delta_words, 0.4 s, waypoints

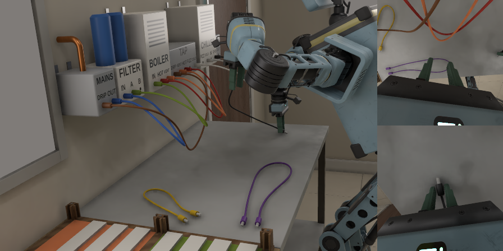R 363 592 1886, 4 100 -2, -42 0 -91, 22. L 140 304 1507, -12 99 10, 63 0 78, 35. Base. Camera 613, -2 28 96, 100 7 0

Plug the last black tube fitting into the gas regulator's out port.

R right 0 close 22 B500500500
